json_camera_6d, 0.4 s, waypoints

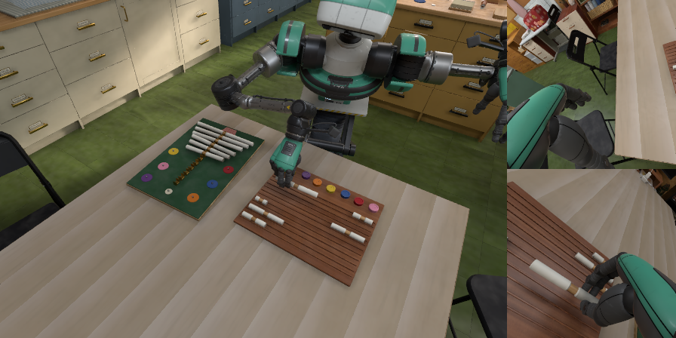R 107 37 928, 2 69 72, -51 63 -59, 10, tips 15 33 124, 23 59 125, 7 58 126, -10 43 56, -22 42 51. L 595 -116 763, -2 71 70, 8 -70 71, 96, tips 15 12 123, 21 -106 124, 4 -106 125, -13 -107 122, -28 -104 102. Base. Camera 760, 2 -71 -70
{"right": {"position": [0.107, 0.037, 0.928], "rotation": [0.860, 0.358, -0.364, -0.510, 0.629, -0.586], "gripper": 0.010, "thumb": [0.015, 0.033, 0.124], "index": [0.023, 0.059, 0.125], "middle": [0.007, 0.058, 0.126], "ring": [-0.010, 0.043, 0.056], "little": [-0.022, 0.042, 0.051]}, "left": {"position": [0.595, -0.116, 0.763], "rotation": [-0.997, -0.069, 0.041, 0.078, -0.699, 0.711], "gripper": 0.096, "thumb": [0.015, 0.012, 0.123], "index": [0.021, -0.106, 0.124], "middle": [0.004, -0.106, 0.125], "ring": [-0.013, -0.107, 0.122], "little": [-0.028, -0.104, 0.102]}, "base": [0.000, 0.000, 0.000]}

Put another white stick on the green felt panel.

{"right": {"position": [-0.022, -0.016, 0.974], "rotation": [0.871, 0.345, -0.349, -0.486, 0.710, -0.510], "gripper": 0.000, "thumb": [0.017, 0.047, 0.120], "index": [0.023, 0.051, 0.123], "middle": [0.006, 0.051, 0.122], "ring": [-0.010, 0.042, 0.056], "little": [-0.021, 0.041, 0.051]}, "left": {"position": [0.594, -0.116, 0.763], "rotation": [-0.997, -0.069, 0.042, 0.078, -0.698, 0.712], "gripper": 0.096, "thumb": [0.015, 0.012, 0.123], "index": [0.021, -0.106, 0.124], "middle": [0.004, -0.106, 0.125], "ring": [-0.013, -0.107, 0.122], "little": [-0.028, -0.104, 0.102]}, "base": [0.000, 0.000, 0.000]}
